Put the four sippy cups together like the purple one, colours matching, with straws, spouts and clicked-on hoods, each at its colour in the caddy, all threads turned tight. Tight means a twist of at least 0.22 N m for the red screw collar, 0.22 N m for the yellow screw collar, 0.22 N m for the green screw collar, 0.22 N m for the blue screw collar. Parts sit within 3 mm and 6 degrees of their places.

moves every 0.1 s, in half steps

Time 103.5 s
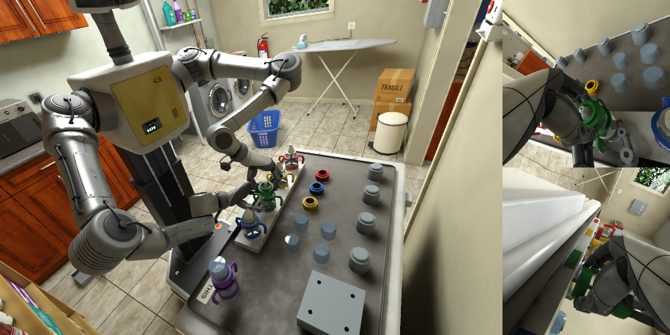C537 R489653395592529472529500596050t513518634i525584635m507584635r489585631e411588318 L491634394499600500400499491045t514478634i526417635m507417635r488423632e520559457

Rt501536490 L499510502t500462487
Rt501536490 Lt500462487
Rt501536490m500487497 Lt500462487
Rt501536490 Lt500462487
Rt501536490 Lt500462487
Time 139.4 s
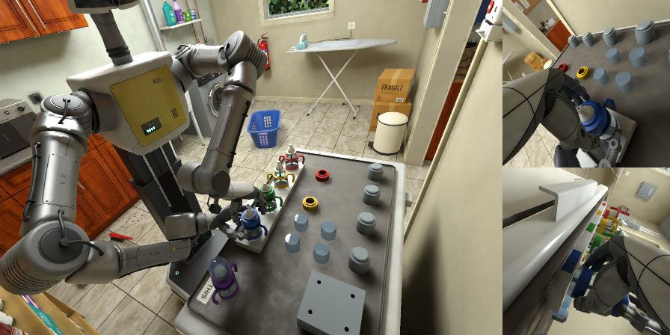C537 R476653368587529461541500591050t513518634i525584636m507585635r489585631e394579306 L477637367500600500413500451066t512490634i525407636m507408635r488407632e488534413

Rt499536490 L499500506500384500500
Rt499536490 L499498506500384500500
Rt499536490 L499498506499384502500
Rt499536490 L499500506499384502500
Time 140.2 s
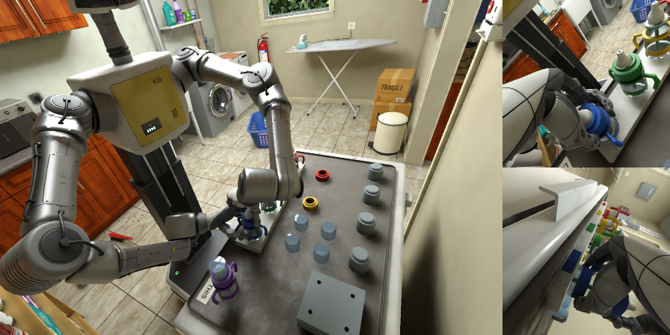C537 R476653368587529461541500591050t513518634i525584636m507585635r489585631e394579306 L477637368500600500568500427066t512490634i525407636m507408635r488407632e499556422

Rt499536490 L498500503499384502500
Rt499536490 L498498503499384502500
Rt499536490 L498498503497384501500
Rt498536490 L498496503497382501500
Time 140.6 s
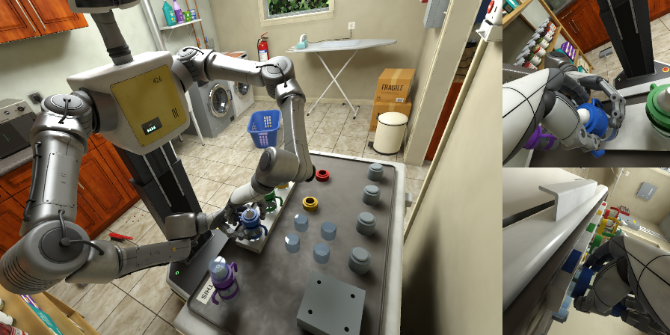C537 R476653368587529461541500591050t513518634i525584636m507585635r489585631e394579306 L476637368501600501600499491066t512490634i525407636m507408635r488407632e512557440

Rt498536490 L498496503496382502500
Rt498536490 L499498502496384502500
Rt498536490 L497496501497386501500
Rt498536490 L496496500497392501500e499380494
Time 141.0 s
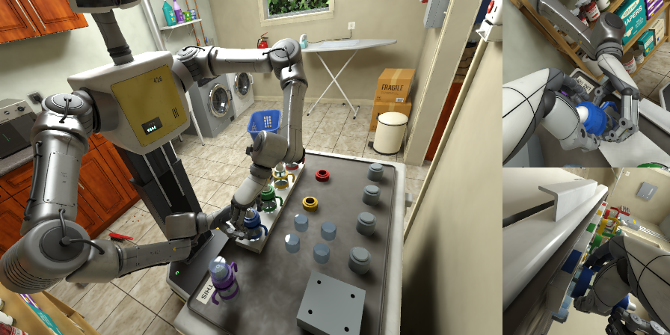C537 R476653368587529461541500591050t513518634i525584636m507585635r489585631e394579306 L476637367500600501565499576066t512490634i524407636m507408635r488407632e520549455

Rt498536490 L491496499497398501500
Rt498536490 L490496501497402501500e400316372
Rt498536490 L494494501498404499500e363346356
Rt498536490 L504494500499404497500e367400380
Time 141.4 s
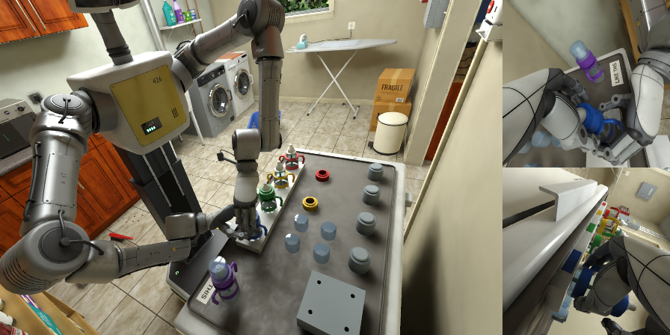C537 R476653368587529461541500591050t513518634i525584636m507585635r489585631e394579306 L474637366497600500508500600066t512490634i524407636m507408635r488407632e502514433

Rt498536490 L510496504500404496500e399450416
Rt498536490 L510498506499406494500e433482444
Rt498537489 L509498508500400496500e462506462
Rt498537489 L505498508500394496500e490532475
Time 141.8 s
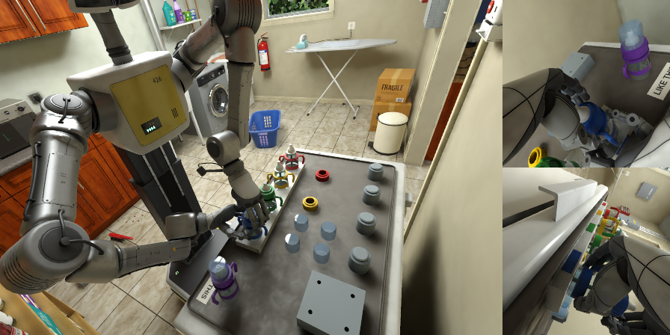C537 R476653368587529461541500591050t513518634i525584636m507585635r489585631e394579306 L477636366497600499433499574066t512490634i524407636m507408635r488407632e488508421

Rt498536490 L501500510502388497500e519564488
Rt498537489 L499500509502388497500t500499500i500501500m500502500r500501500e542602498
Rt498537489 L498500511504398498500t501496500i500504500m500505500r500504500e550620507
Rt497536490 L500498512504414498500t501492500i500508500m500508500r500508500e540622508
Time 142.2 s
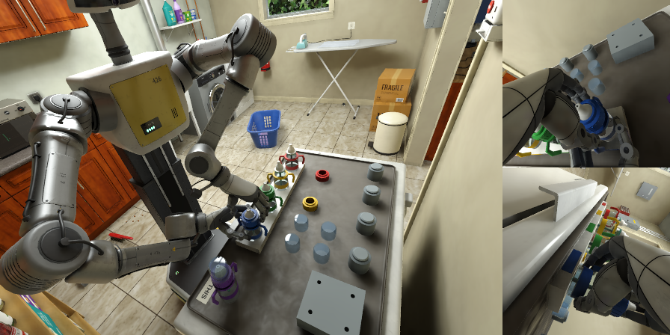C537 R476653368587529461541500591050t513518634i525584636m507585635r489585631e394579306 L477636367499600499400499507061t512488634i524410636m507411636r488410632e495526420

Rt497536489 L501498510504446498500t502490500i500510500m500510500r500510500e524580508
Rt497536489 Lt502489500i500510500m500510500r500511500e508534503
Rt497536489 Lt501496500i500499500m500505500r500505499
Rt498538489i499479496 Li500502499m500501499r500505499
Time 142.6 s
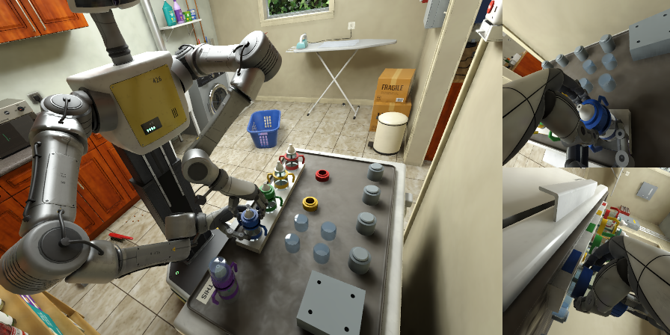C537 R475653368587529461541500591050t513518634i525584636m507585635r489585631e394579306 L477636367500600500400500491048t513482634i525415636m507419636r488421631e498536421

Rt498539488i499479495r501494500 L498498503500504500500t501487498i499508499m500503499
Rt498539488 L501498503500530500500t501478496i499515498m500506498
Rt497538488 L501498503498562499500t502476494i499516497m500508497
Rt497538489r500494499 L501498503498590499500t502475494i499518497m500510498e535474543
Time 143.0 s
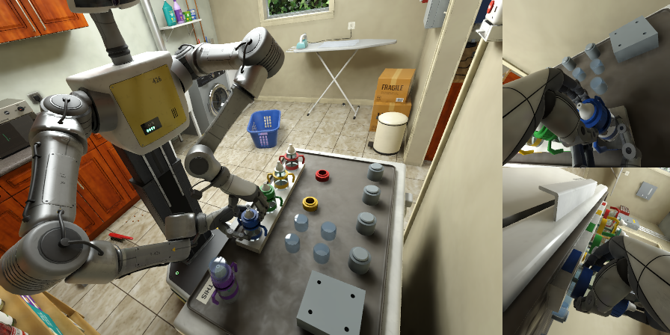C537 R476653367587529461541500591050t513518634i525584635m507584635r489584632e394579306 L477636367500600500401500513045t514479634i525416636m507419635r488423631e500535424

Rt497538489 L501498503498606499500t502475494m500510498r500502500
Rt498539489 L499496502500614500500t502476494e548476567
Rt497538489i498480496 L499498502499616502500t502475494e550480576
Rt497538489i498481496 L498498503499616502500t502475494
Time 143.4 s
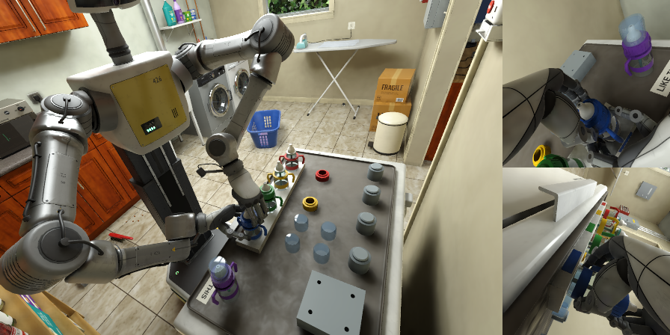C537 R475653367587529461541499591050t513517634i525584635m506584635r489584631e393579306 L477637367501600501440500580045t514480634i525417636m507419636r488425631e509529436

Rt497537489 L498498503499616502500t502475494e542496573
Rt497537489m500488497 L498498503498616503500t501475494
Rt497538489 L499498502498616503500t501475494
Rt497539488i499480496 L499498502499616502500t501475494
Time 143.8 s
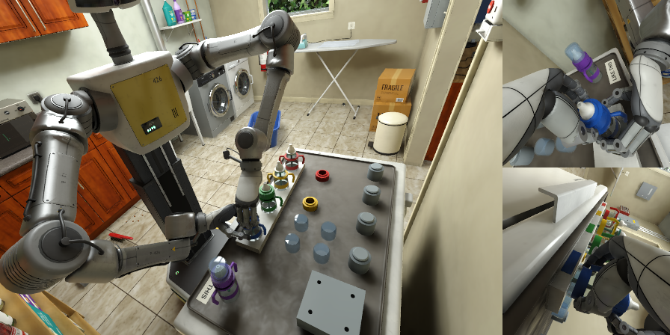C537 R475653368587529461541500591050t513517634i525584635m507584635r489584631e393579306 L477637367501600500530500595045t514479634i525417636m507419636r488425631e516528448

Rt497540488 L499498502499616502500t501475494
Rt497540488i499479496m500487497 L499498502501614503500t501475494e490530470
Rt497539488 L498498503501614503500t501475494
Rt497539488 L498498503502614501500t501475494
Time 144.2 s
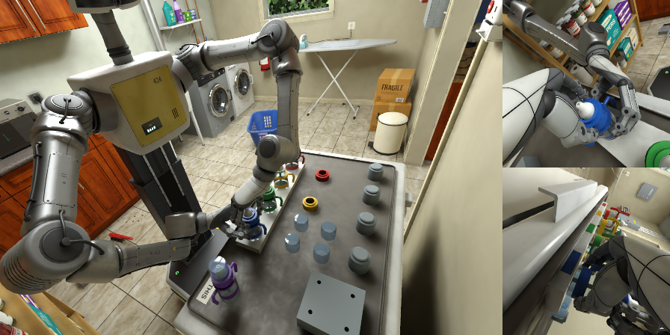C537 R476653368587529461541500591050t513518634i526584636m507585635r490585631e394579306 L477637367500600499591500541045t514479634i525416636m507419636r488425631e514533443

Rt497538489i498480496 L497498505502616501500t501475494
Rt497537489 L497498505503616499500t501475494
Rt497536490 L497498505503614499500t501475494
Rt497536490r500494499 L496496507503614499500t501475494e437546423
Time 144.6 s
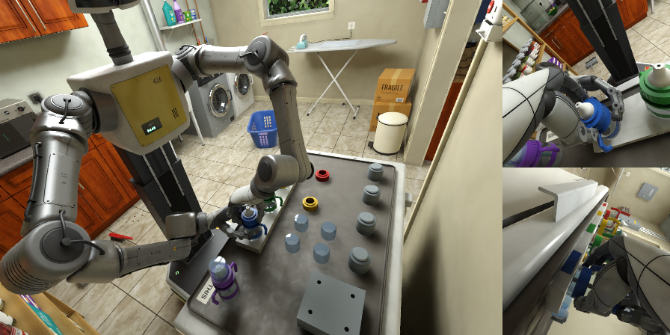C537 R476653368587529461540501591050t513518634i526584636m508585635r490586632e394579306 L477637366500600499595500468045t514479634i525417636m506419636r488425631e503540426

Rt497536490 L497498508501614498500t501475494e438544433
Rt497536490 L500498507501614498500t501475494
Rt497536490 L500498507502614497500t501475494
Rt497536490 L499498506500614496500t501474494
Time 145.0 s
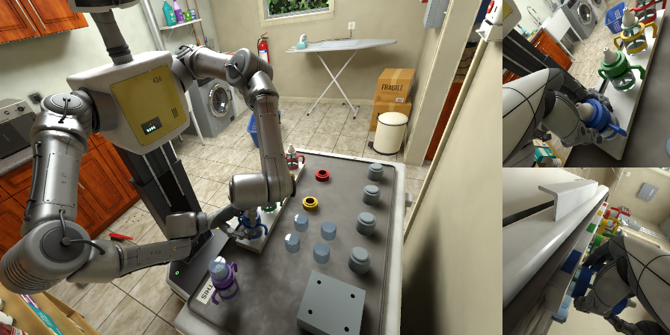C537 R476653368587529461540501591050t513518634i526584636m508585635r490586632e394579306 L477637367499600499540500408045t514480634i525417636m506420636r488425631e490543414

Rt497537489 L499498506499616497500t501474494e456478468
Rt497537489 L500498504499616497500t501474494
Rt497537489 L501498506499614497500t501474494
Rt498537489i498479495 L502498504499614497500t501474494
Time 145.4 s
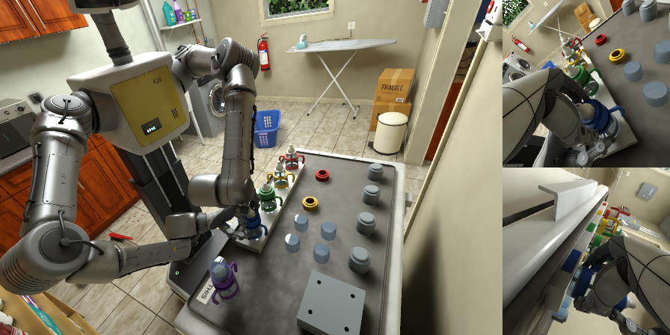C537 R476653368587529461541500591050t513518634i526584636m508585635r490586631e394579306 L477637367500600500448499414045t513480634i525418636m507420635r488425631e482535409

Rt498537489 L501498503500614500500t501474494
Rt498537489 L500498504500614500500t501474494e497448508
Rt498538489r499494499 L501498503498612499500t501474494e509456515
Rt498538489 L499498502498602499500t501474494
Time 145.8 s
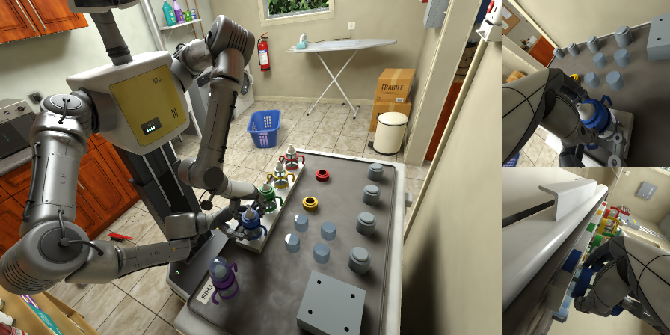C537 R476653367587529461541500591050t513518634i525584635m507584635r489585631e394579306 L477637367499600500402499480044t514479634i524417636m506421635r488425631e481524410

Rt498539488 L499498502498586499500t501474494e527480524
Rt498539488 L497498501500552500500t501476494m500507498e531500522
Rt498539489 L498498499500520500500t500476494i500518496
Rt498539488 L498498499t500477494i500519496
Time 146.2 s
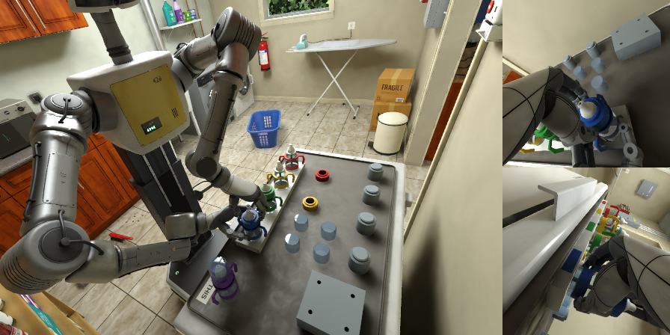C537 R476653367587529460542499591050t513518634i525584635m507584635r489584631e393579306 L477637368500600501401500511042t514478634i524416636m506422635r488425631e485521414

Rt498539488 Lt500477494
Rt498539488 Lt500477494
Rt498539488i498479495r501495500 L500498504t499478494
Rt498539488 L500498507t499478494
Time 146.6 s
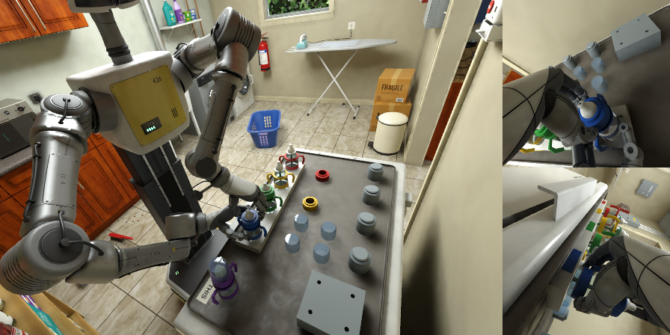C537 R476653367587529460542499591050t513518633i525584635m507584635r489584632e393580306 L477637368500600501401500511042t514477634i524416636m506422635r488425631e485521414

Rt498539488 L501498506t499478494
Rt498539488r500494499 Lt499478494
Rt498539488 Lt499478494
Rt498539488 Lt499478494
Rt498532492i499483497m500489497r500495499 Lt499482496i500516497m500504498
R500500504t499512498i500493499m500496499r500498500 Lt499493499i500506499m500502499
Rt500499500i500501500m500501500r500501500 L499496502t500501500i500499500m500499500
Lr500499500
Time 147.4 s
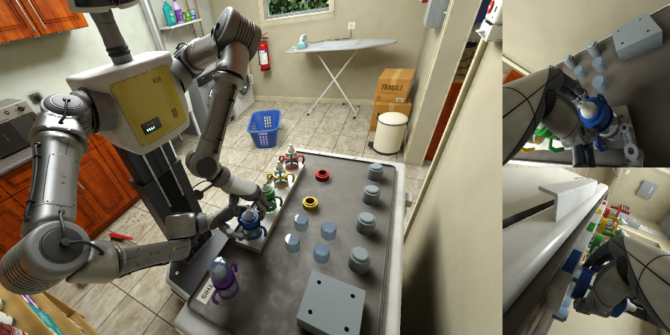C537 R476653368587529460542500591052t513516633i524584635m507584635r489584632e394580306 L477637368500600500401500511043t514479634i524416636m506422635r488425631e486521414

R501500503i500501500m500501500r500502500 Li500499500m500499500r500498500
Rt500501500i500501500m500501500 L500496504t500501500m500499500r500498500
Rt500499500i500503500m500503500r500503500 Lt500502500i500498500m500497500r500497500
Rt499495500i500506500m500506500r500506500 Lt499507500i500494500m500492500r500492500
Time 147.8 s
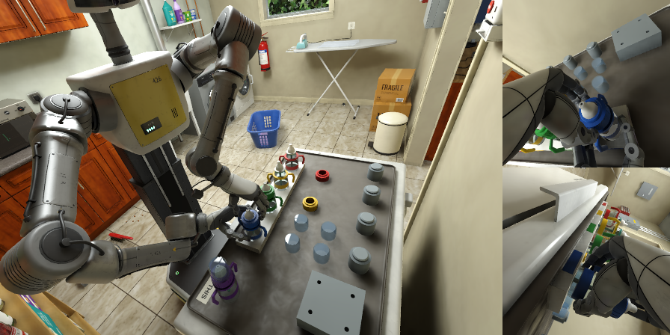C537 R476654368587529461541500591056t513514634i524587635m507587635r489586632e394579306 L477637368500600500401500511047t513481634i524414636m506420635r488422631e486520414

Rt499491500i500509500m500509500r500509500 Lt499509500i500491500m500489500r500486500
Rt499491500i500510500m500510500r500510500 Lt499508500m500490500r500488500
R496498502t499494500 L499496502i500498500
R486498508m500503500 L499478502r500497500
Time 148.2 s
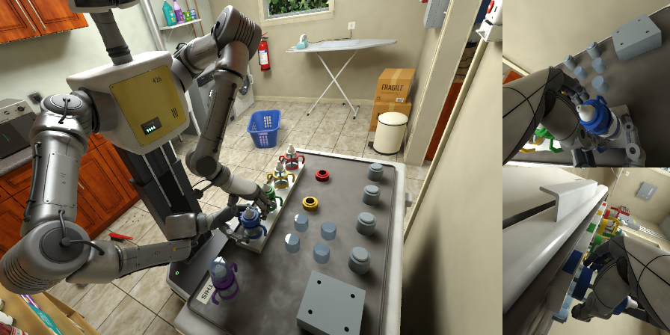C537 R476654368587529461541500591077t511505634i524598635m507598635r489598632e394579306 L477636368500600500401500512067t512490634i524405636m506408635r488409631e486520414

R469498516i501500500 L500454504i500502500
R452498524i500499500e482512498 L503434507i500502500
R439496530i500499500e479514499 L511426509498498499500
R433496532e475516499 L531446522500476500500
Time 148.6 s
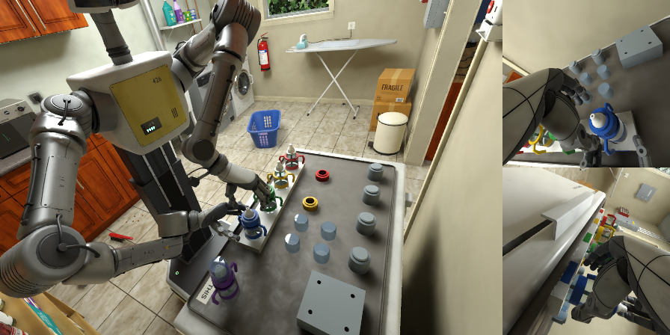C537 R466653372587529461541500591078t511504634i525598635m507598635r489598632e390582306 L478625369500600500401500511067t512491634i524407636m506408635r488407631e487511419

R436498531 L554470531500448500500
R449500525 L567492537500418500500
R464500520 L570504539500398500500
R488498530500496500500 L569508541500390500500
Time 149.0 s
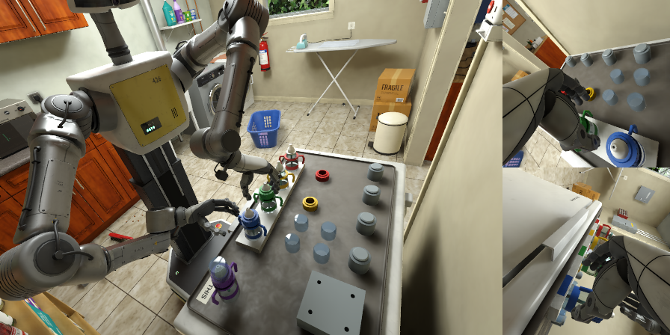C537 R456653376587529461541500591078t511504634i525598635m507598635r489598632e384586306 L489621374500600499405500468067t512491634i524408636m506408635r488407631e493513423

R513498548500494500500e533516516 L571506542500388500500
R535498569500490500500e554524527 L571504544500388500500
R546498585500488500500e562530536 L570504543500388500500
R548498593500486500500e567532544 L567514539500388500500
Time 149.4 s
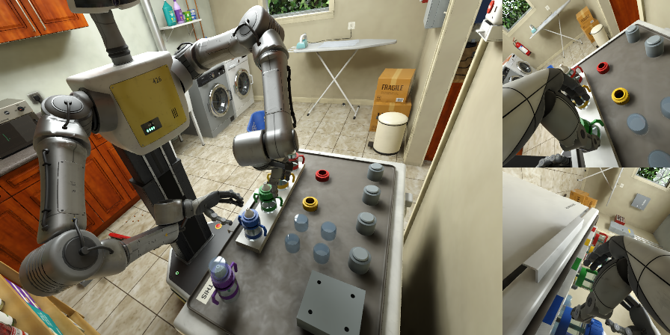C537 R461653390590529467535500594078t511504634i525598635m507598635r489598632e393591311 L506623383501600500469500405067t512491634i524408636m506408635r488407631e502525429

R547498595500486500500e568528547 L564526537500388500500
R546500592500486500500e568526549 L556542535500388500500
R546498592500488500500e567522551 L551552532500390500500
R546498592500486500500e565518555 L544560527497390501500
